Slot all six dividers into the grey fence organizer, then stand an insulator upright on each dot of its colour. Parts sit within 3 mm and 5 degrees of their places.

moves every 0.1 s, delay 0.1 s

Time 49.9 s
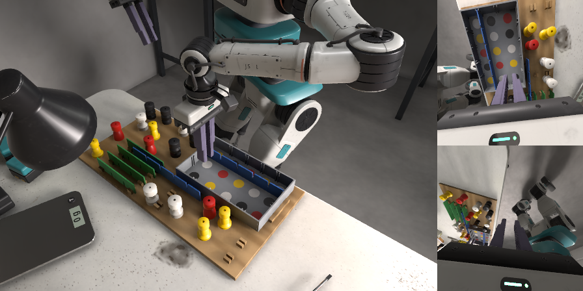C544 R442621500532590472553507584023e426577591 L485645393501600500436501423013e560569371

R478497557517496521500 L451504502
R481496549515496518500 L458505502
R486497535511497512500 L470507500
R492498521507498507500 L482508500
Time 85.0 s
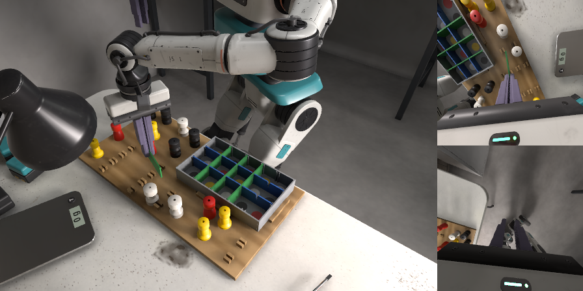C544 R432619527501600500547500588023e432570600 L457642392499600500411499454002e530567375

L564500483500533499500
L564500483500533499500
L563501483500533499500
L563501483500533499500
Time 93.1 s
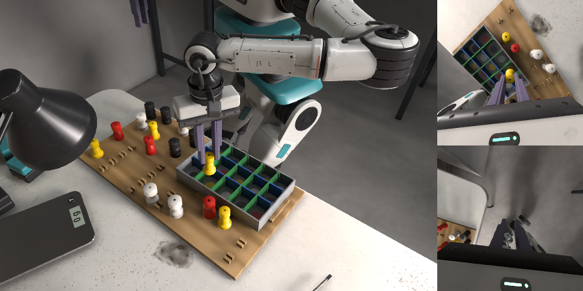C544 R432619527500600500547500588023e432569600 L491639385500600500406500466023e565568372

L500508500
L500517500
L500523500
L500525500
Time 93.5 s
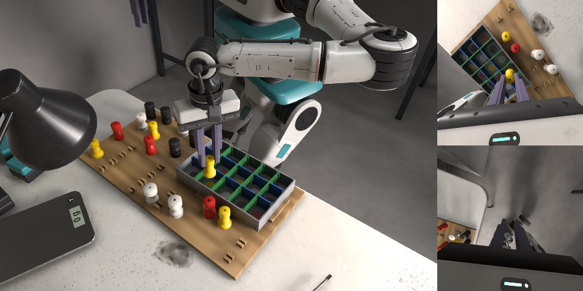C544 R432619527500600500547500588023e432569600 L491643385500600500406500466023e564569372

L500523500
L500519499499500500510
L500511500
L500505500
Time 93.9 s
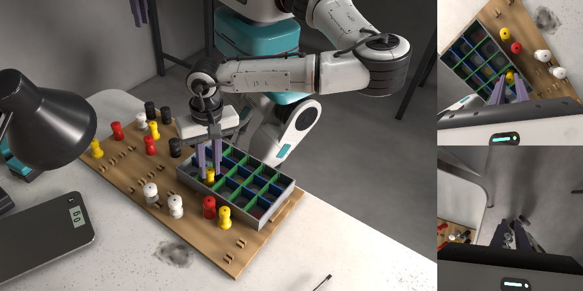C544 R432619527500600500547500588023e432569600 L491653385500600500406500466023e563571372

hold
hold
hold
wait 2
L500490500
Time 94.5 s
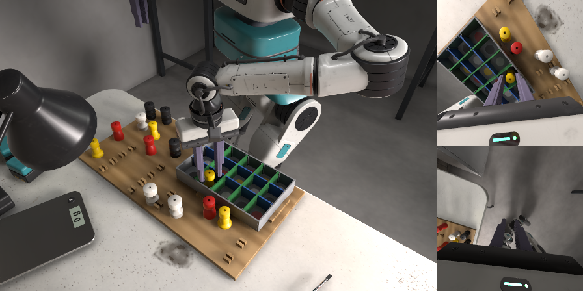C544 R432619527500600500547500588023e432569600 L491654385500600500406500466033e563572372

L499481499
L495481495500499500500
L487486488500498500509
L477491477500496500500
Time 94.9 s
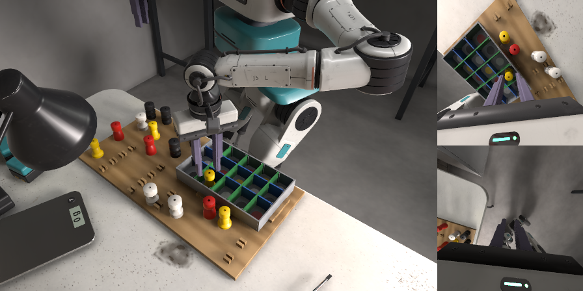C544 R432619527500600500547500588023e432569600 L489647384500600500406500465033e563570372

L468494468500494500500e473496498
L467499467500493500500e468497499
L470504471500494500500e470497501
L479508479500496500500e478500501
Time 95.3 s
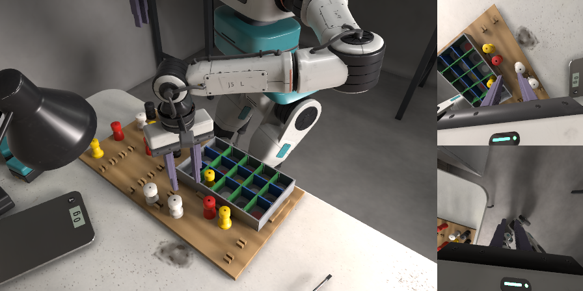C544 R432619527500600500547500588023e432569600 L476646371501600500410501457042e552569371

L487508486499498501500e488502501
L494509494499499501500e495504500
L498507498
L499504500
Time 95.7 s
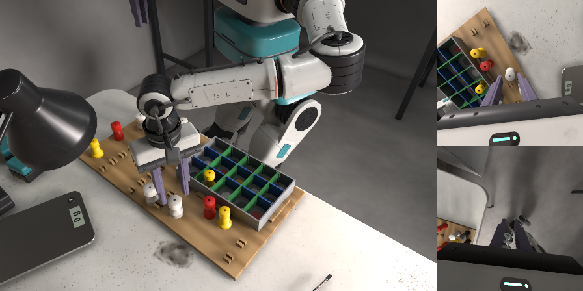C544 R432619527500600500547500588023e432570600 L471649366500600500411500454042e545570371

hold
hold
hold
L501504500
L501508500
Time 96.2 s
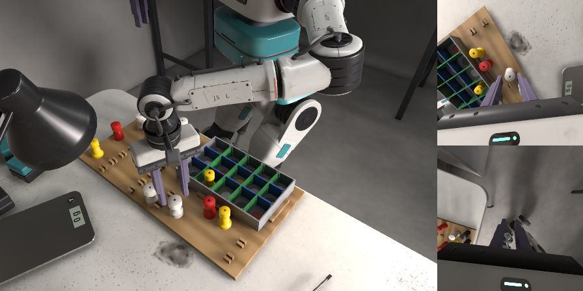C544 R432619527500600500547500588023e432569600 L471650366500600500411500454042e545570371

L501511500
L500512499500500500460
L500509500500500500460
L500504500500500500460
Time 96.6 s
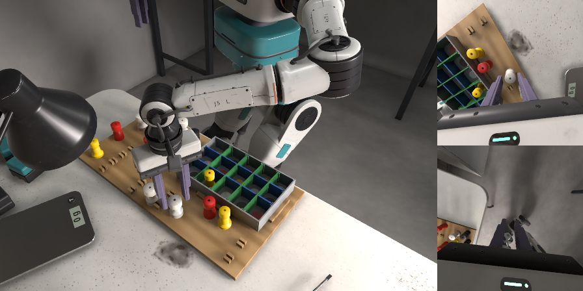C544 R432619527500600500547500588023e432569600 L471654366500600500411500454042e545572371

L500501500
L500501500500500500466
hold
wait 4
L500490500
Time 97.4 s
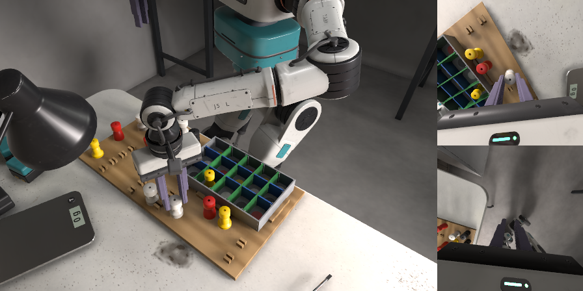C544 R432619527500600500547500588023e432569600 L471655366500600500411500454031e544572371

L500478500
L500464500
L502458501
L508467503
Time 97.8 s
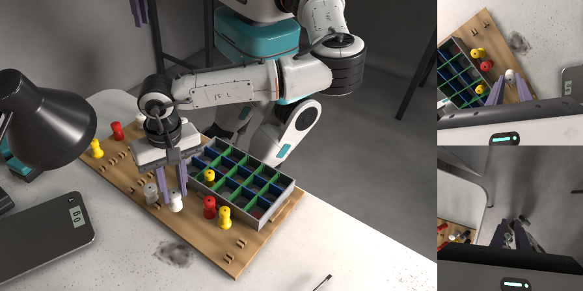C544 R432619527500600500547500588023e432569600 L471647366500600500411500454031e546570371

L518482507e517493499
L534490513e533496500
L547494519e546500502
L551498520e548505505
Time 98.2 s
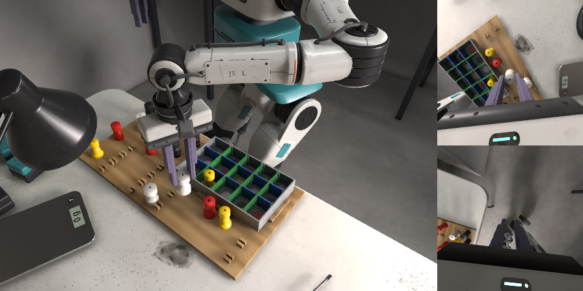C544 R432619527501600500547500588023e432569600 L480636369500600499411500454031e555566371

L545501517
L533506513
L520508508
L509508503
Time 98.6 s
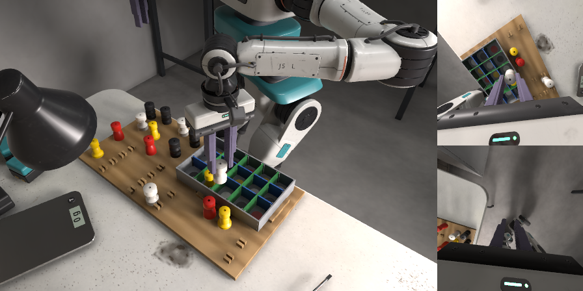C544 R432619527500600500547500588023e432569600 L499637376499600499411499454031e574569374

L502507501
hold
hold
hold
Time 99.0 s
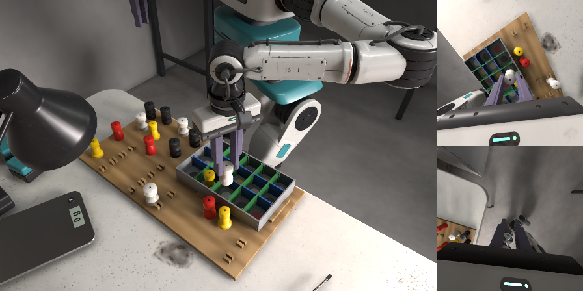C544 R432619527500600500547500588023e432569600 L501640377500600500411500454031e576569374

L500508499
L501517499
L501523499
L500525500
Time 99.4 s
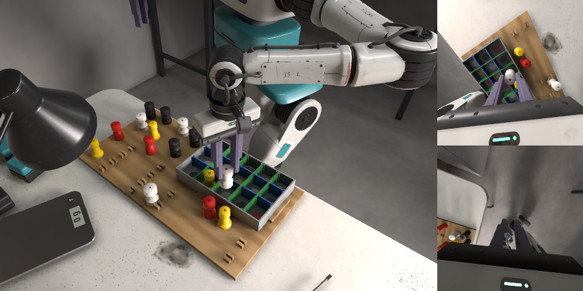C544 R432619527500600500547500588023e432569600 L501643377500600500411500454031e576570374

L500523500
L500518500500500500510
L500511500
L500505500
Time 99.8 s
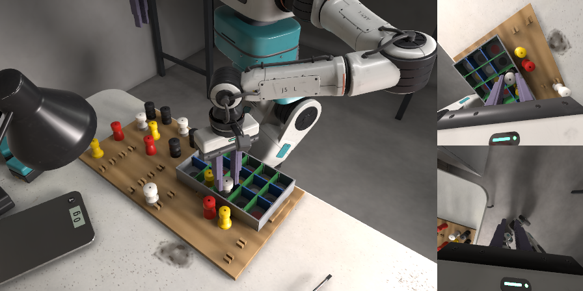C544 R432619527500600500547500588023e432569600 L501653377500600500411500454031e574571374

hold
hold
hold
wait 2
L500490500
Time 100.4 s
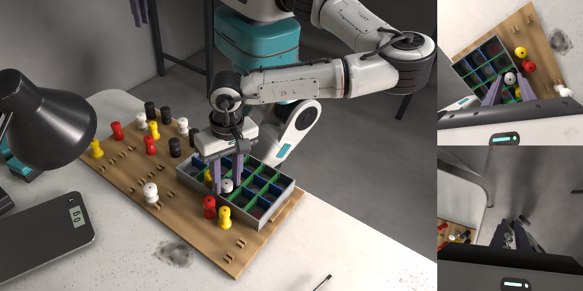C544 R432619527500600500547500588023e432569600 L501654377500600500411500454041e574572374

L499480501
L495481506
L488488513
L478493524500500500500
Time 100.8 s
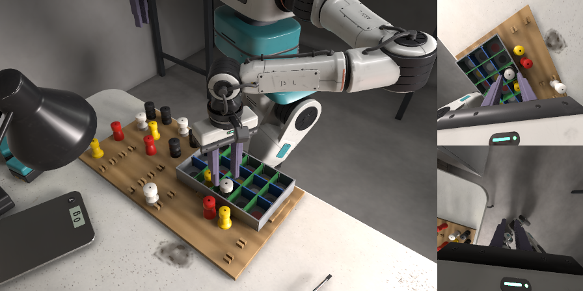C544 R432619527500600500547500588023e432569600 L499648378500600500411500454041e574571374

L469494534
L465496539
L464498541
L463500541
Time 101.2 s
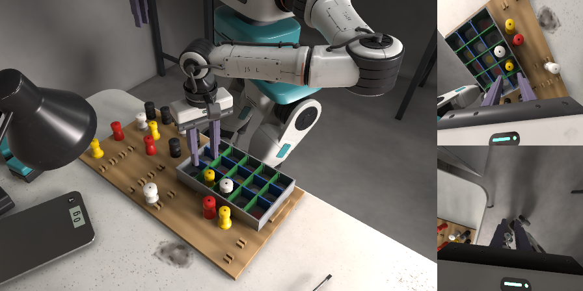C544 R432619527500600500547500588023e432569600 L486645393500600500411500454041e560571371

L463501541
L467503537
L472505531
L480507522
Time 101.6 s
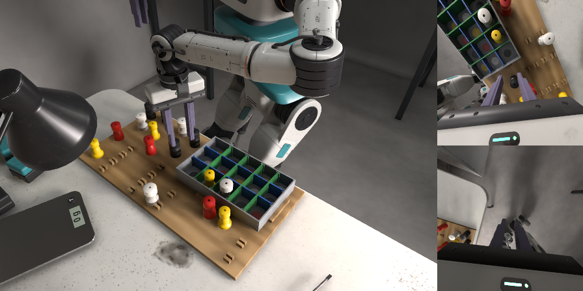C544 R432619527500600500547500588023e432569600 L471646410501600500411501454041e537572373

L488507514
L495507506
L498507501
hold
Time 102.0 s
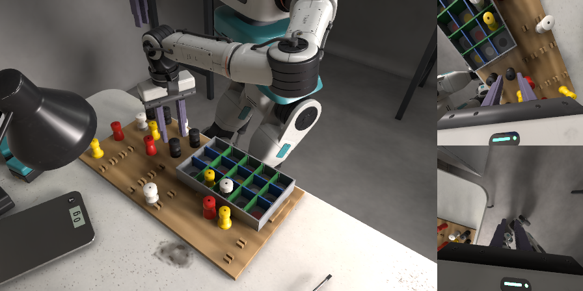C544 R432619527500600500547500588023e432569600 L466649416501600500411500454041e529574375

L500501500
hold
Re501500500 Le497480500
hold
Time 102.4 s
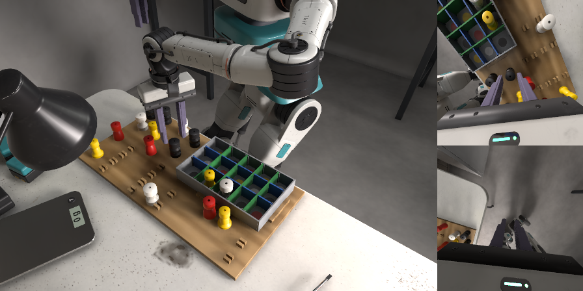C544 R432619527500600500547500588023e432569600 L466650416500600500411500454041e529575375

hold
hold
L500504500
L500509500
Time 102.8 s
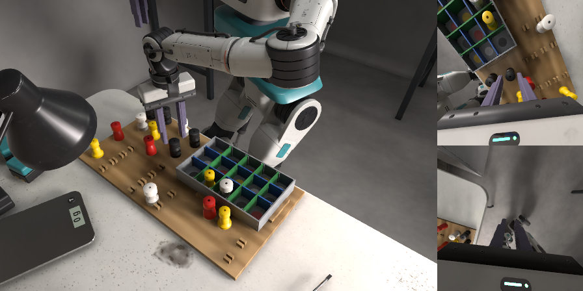C544 R432619527500600500547500588023e432569600 L466650416500600500411500454041e528570375

L500512500
L500511500500500500460
L500508499
L500504500
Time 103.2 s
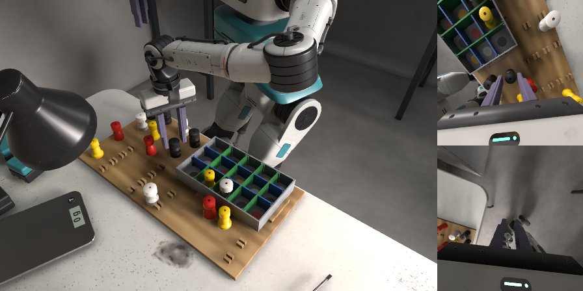C544 R432619527500600500547500588023e432569600 L466655416500600500411500454041e528572375

L500502500
hold
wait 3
L500491500
L500479500
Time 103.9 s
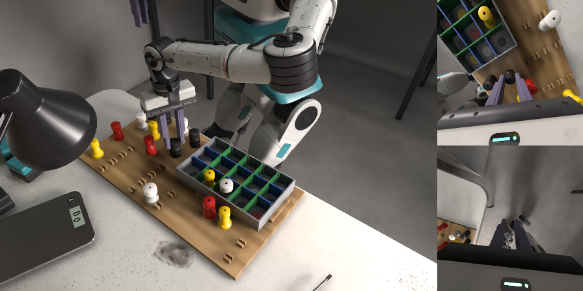C544 R432619527500600500547500588023e432569600 L466655416500600500411500454029e528572375

L500464500
L501457499
L504467494
L509482487
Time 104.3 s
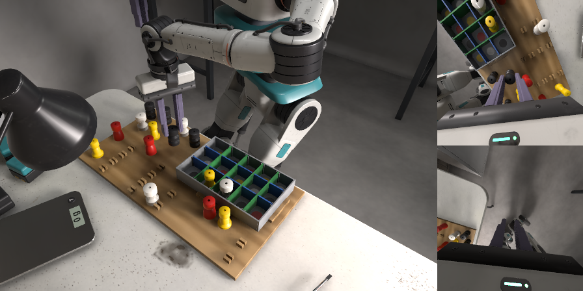C544 R432619527500600500547500588023e432569600 L466642415500600500411500454029e529567375

L517491475e527494494
L522494466
L524498464
L521502468
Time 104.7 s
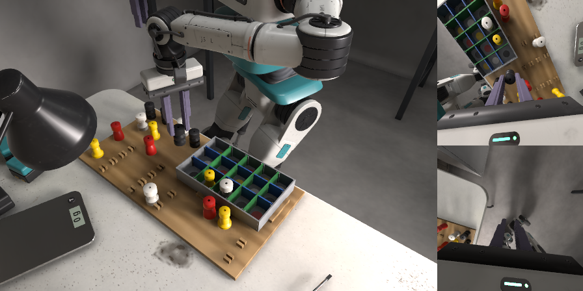C544 R432619527500600500547500588023e432570600 L473636405500600500411500454029e541565372

L515506477
L509507486
L504507493
L501507498
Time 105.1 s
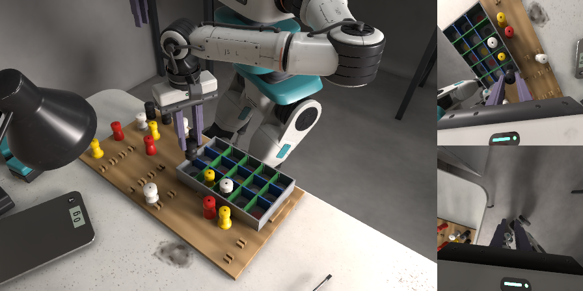C544 R432619527500600500547500588023e432570600 L480638395500600500411500454029e551566371

hold
hold
L500500500
hold
L500501500
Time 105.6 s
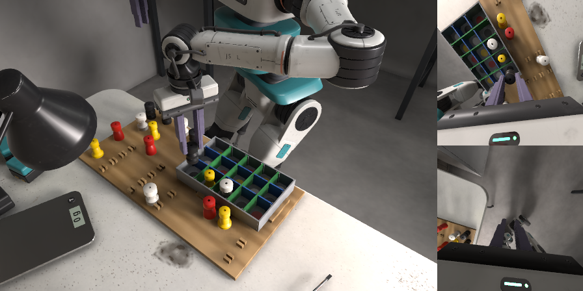C544 R432619527500600500547500588023e432570600 L480640394500600500411500454029e551567371

L500508500
L500516500
L501523499
L501526500
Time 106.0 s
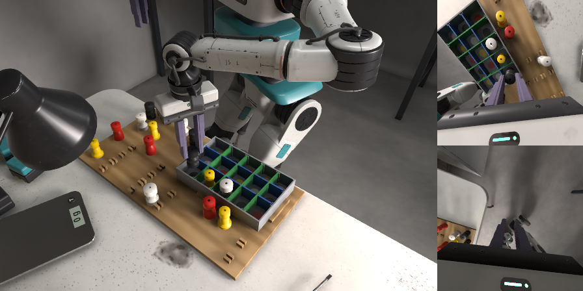C544 R432619527500600500547500588023e432570600 L480644394500600500411500454029e551568371

L500523500e497505500
L500518500500500500510e497503500
L500511500e499502500
L500505500
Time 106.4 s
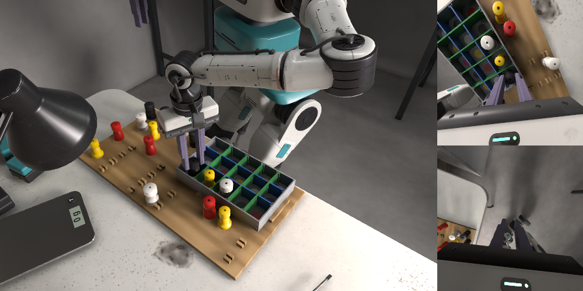C544 R432619527500600500547500588023e432570600 L480654394501600500411501454029e550571371

hold
hold
hold
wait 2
L500490500
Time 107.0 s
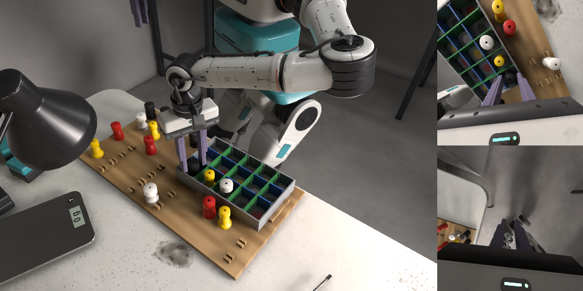C544 R432619527500600500547500588023e432570600 L480654394500600500411500454039e550571371

L500481501
L499481509
L499486520
L499490537
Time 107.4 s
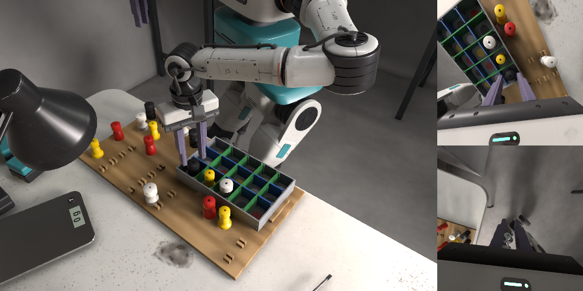C544 R432619527500600500547500588023e432570600 L480648396500600500411500454039e550570371

L499494550
L498500553500500500500e469498504
L498504548e468498505
L499507534e474501506
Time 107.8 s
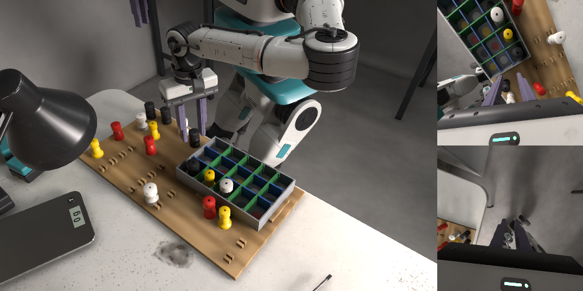C544 R432619527500600500547500588023e432570600 L480646415500600499411500454039e540569372

L500509521
L500509509
L500507503
L500504500
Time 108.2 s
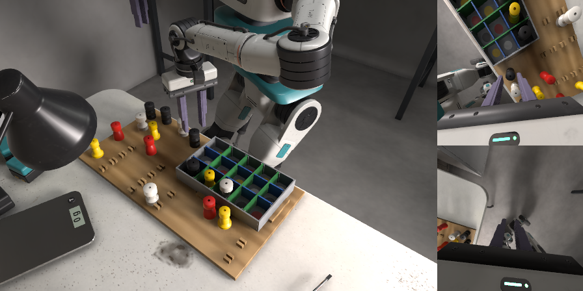C544 R432619527501600500547500588023e432569600 L480649425500600499411500454039e532570374

hold
hold
hold
L499504500
L499509500
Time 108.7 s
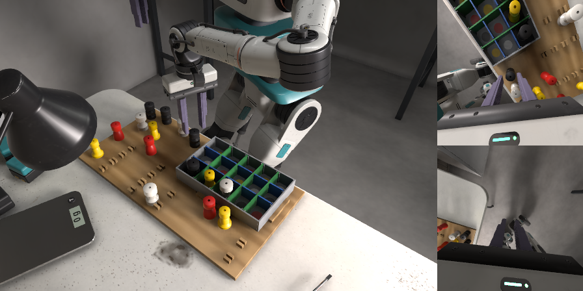C544 R432619527500600500547500588023e432569600 L480650425500600500411500454039e532570374

L500511500
L500511500500500500461
L500508500
L500505500
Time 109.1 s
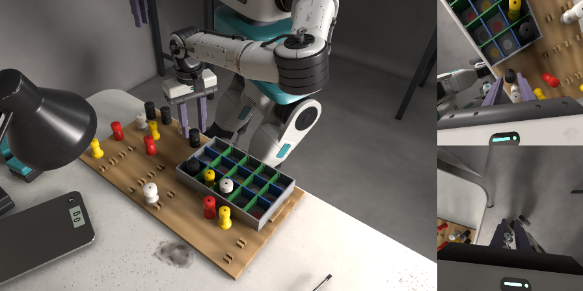C544 R432619527500600500547500588023e432569600 L479654425500600500411500454039e532572374

hold
hold
hold
hold
L500491500
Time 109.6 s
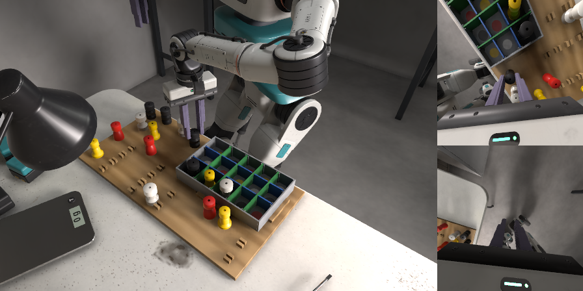C544 R432619527500600500547500588023e432569600 L479655425500600500411500454029e532573374

L500479500
L500465500
L501457500
L506468496e509482499
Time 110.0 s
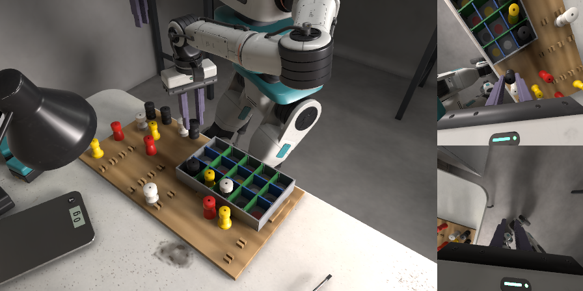C544 R432619527500600500547500588023e432569600 L479644425500600500411500454029e533569374

L512484491e517489497
L522491483
L532493476
L537496472
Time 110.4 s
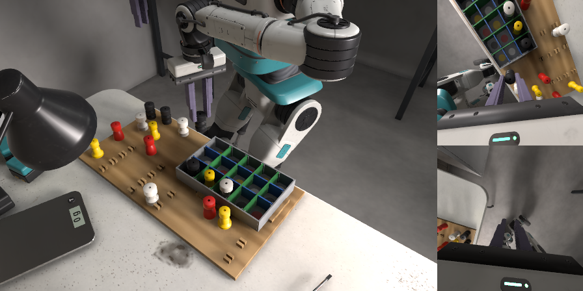C544 R432619527501600500547500588023e432570600 L487636420500600500411500454029e541564372

L537499472
L534501475
L530503478
L521505484
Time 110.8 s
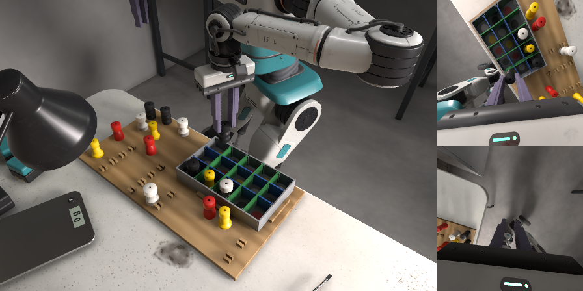C544 R432619527501600500547500588023e432570600 L502636408500600500411500454029e566567372

L513507491
L506507496
L501506498
L499504500
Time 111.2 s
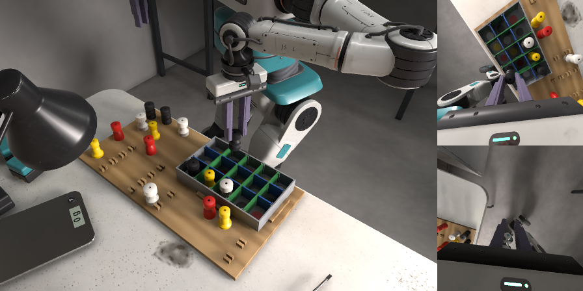C544 R432619527501600500547500588023e432570600 L507639405500600500411500454029e576569374

hold
L500500500
hold
L500501500
